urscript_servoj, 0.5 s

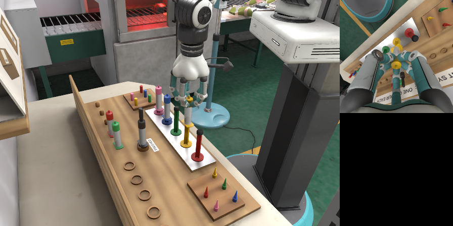R joints -32 29 118 0 33 9, 445 243 194, -1 -1 -100, 92 38 -1, 17, tips 0 -16 145, 15 -5 145, 9 13 145, -10 13 145, -16 -5 145. Torso joints 789. Base. Camera 554 879 588, -7 -82 -56, -100 8 1
servoj([-0.5613, 0.5070, 2.0662, 0.0015, 0.5762, 0.1652])
rq_move(228)
set_thumb([0.000, -0.016, 0.145])
set_index([0.015, -0.005, 0.145])
set_middle([0.009, 0.013, 0.145])
set_ring([-0.010, 0.013, 0.145])
set_little([-0.016, -0.005, 0.145])
set_torso([0.789])
set_base([0.000, 0.000, 0.0000])

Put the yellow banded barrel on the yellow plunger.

servoj([-0.5623, 0.6837, 2.0356, 0.0017, 0.4288, 0.1659])
rq_move(252)
set_thumb([0.000, 0.003, 0.132])
set_index([-0.012, 0.003, 0.124])
set_middle([-0.007, -0.010, 0.125])
set_ring([0.006, -0.009, 0.125])
set_little([0.012, 0.004, 0.125])
set_base([0.000, 0.000, 0.0002])
